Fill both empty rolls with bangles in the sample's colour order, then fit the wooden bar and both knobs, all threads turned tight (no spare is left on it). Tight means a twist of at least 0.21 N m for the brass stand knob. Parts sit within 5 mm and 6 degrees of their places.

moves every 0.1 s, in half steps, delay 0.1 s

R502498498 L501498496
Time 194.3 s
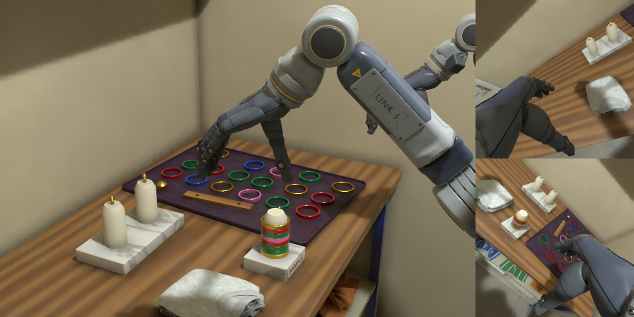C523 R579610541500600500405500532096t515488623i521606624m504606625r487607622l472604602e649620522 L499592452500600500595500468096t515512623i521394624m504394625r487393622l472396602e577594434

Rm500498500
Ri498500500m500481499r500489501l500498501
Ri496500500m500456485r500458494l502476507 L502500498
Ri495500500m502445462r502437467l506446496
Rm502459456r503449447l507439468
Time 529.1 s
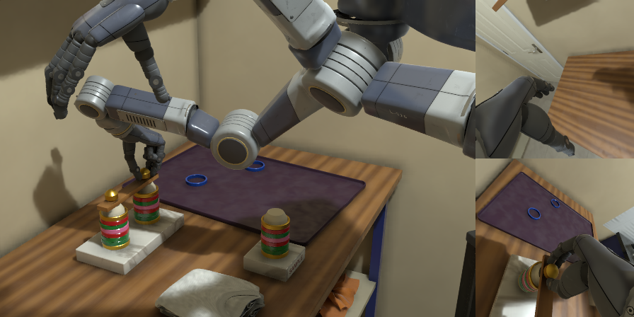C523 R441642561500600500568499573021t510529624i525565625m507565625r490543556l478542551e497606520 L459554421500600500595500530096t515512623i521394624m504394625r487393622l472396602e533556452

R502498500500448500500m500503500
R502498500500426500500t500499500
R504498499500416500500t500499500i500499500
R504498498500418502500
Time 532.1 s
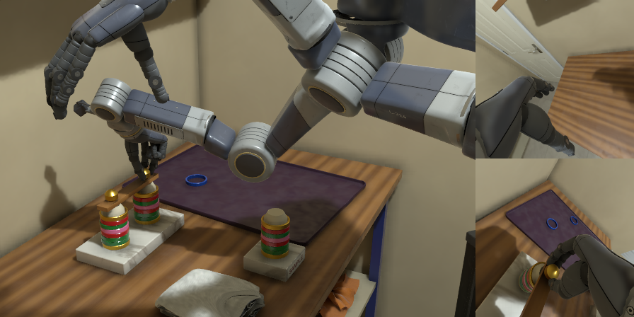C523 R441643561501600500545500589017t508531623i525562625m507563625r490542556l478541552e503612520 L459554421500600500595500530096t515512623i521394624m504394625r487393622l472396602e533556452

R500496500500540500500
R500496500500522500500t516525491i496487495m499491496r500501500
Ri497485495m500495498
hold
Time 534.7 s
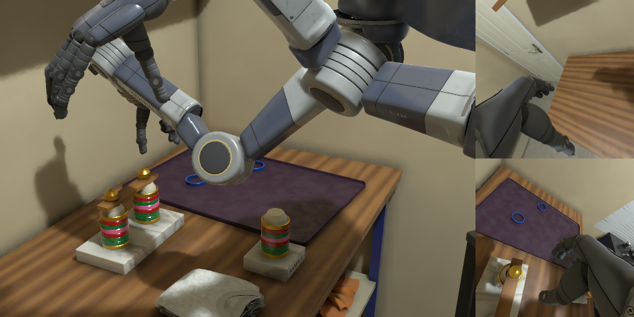C523 R454621553499600499569501572070t515504625i524589626m506589625r490540566l479539560e490605490 L459554421500600500595500530096t515512623i521394624m504394625r487393622l472396602e533556452

R586496448e538524433
R571498456e533516445
R541500476e518506469
R513500492
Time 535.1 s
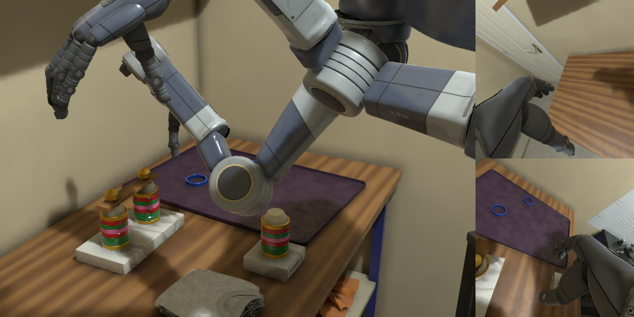C523 R472619542499600500569501572071t515504625i524589626m506589625r490540566l478539560e498610474 L459554420500600500595500530096t515512623i521394624m504394625r487393622l472396602e533556452

hold
hold
hold
hold
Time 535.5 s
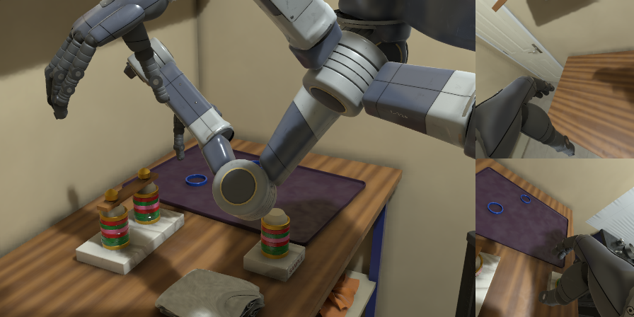C523 R473620542500600500569500572071t515504625i524589626m506589625r490540566l478539560e499610473 L459554421500600500595500530096t515512623i521394624m504394625r487393622l472396602e533556452

hold
hold
hold
hold
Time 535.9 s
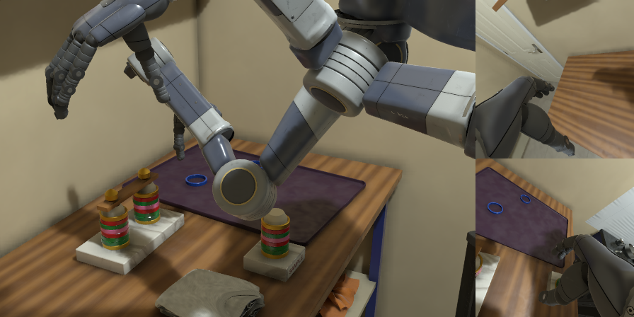C523 R473620542500600500569500572071t515504625i524589626m506589625r490540566l478539560e499610473 L459554421500600500595500530096t515512623i521394624m504394625r487393622l472396602e533556452

hold
hold
hold
hold
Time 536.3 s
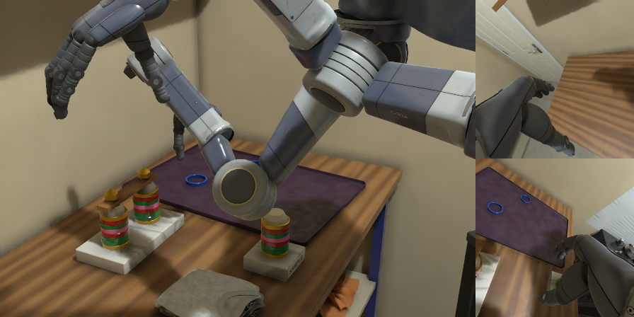C523 R473620542500600500569500572071t515504625i524589626m506589625r490540566l478539560e499610473 L459554421500600500595500530096t515512623i521394624m504394625r487393622l472396602e533556452

hold
hold
hold
hold
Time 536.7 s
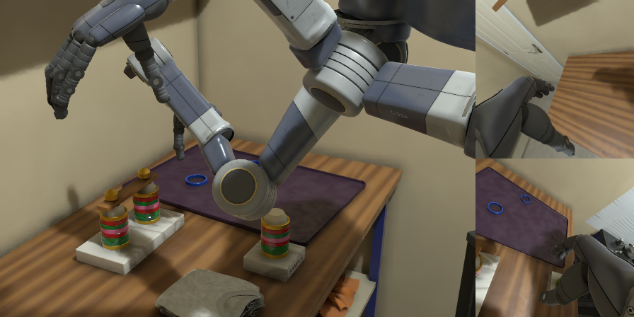C523 R473620542500600500569500572071t515504625i524589626m506589625r490540566l478539560e499610473 L459554421500600500595500530096t515512623i521394624m504394625r487393622l472396602e533556452

done
